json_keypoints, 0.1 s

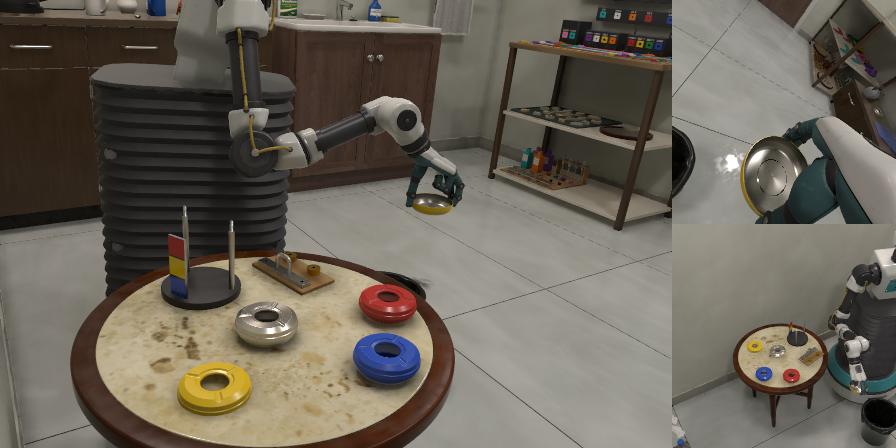R 501 -296 592, 1 0 -100, 100 9 1, 91, tips 15 -6 124, 24 100 126, 7 99 126, -10 43 56, -22 42 50. Base. Camera 17 -1468 1030, 20 90 -38, 98 -19 6
{"arm": {"points": [499.7, -296.2, 711.7, 446.0, -300.7, 591.0, 556.1, -290.9, 592.3], "thumb": [14.5, -6.4, 123.9], "index": [23.5, 99.6, 125.6], "middle": [6.6, 98.7, 125.6], "ring": [-10.5, 43.0, 55.7], "little": [-22.1, 42.0, 50.5]}, "base": [0.0, 0.0, 0.000]}

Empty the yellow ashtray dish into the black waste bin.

{"arm": {"points": [499.5, -296.4, 711.8, 453.1, -300.2, 591.3, 548.7, -291.7, 592.4], "thumb": [14.9, 16.5, 125.9], "index": [22.2, 85.1, 127.7], "middle": [7.1, 89.6, 125.6], "ring": [-10.2, 42.4, 55.8], "little": [-21.6, 41.5, 50.6]}, "base": [0.0, 0.0, -0.049]}
